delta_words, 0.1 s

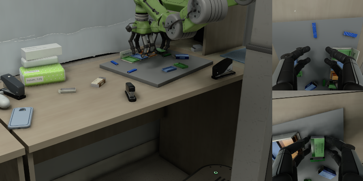R 122 589 1934, 4 100 -6, 81 0 58, 44, tips 18 -30 147, 18 29 147, -18 30 147, -18 -30 146. L 27 534 1700, 0 100 0, -68 0 74, 41, tips 18 29 147, 18 -28 147, -18 -28 147, -18 28 146. Base. Camera 625, 0 39 92, 100 -1 0

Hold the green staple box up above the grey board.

R down 3 tipaway 0 open 1t500500500i500500500m500500500r500500500 L right 0 close 1t500499500i500500500m500500500r500499500 B500500500
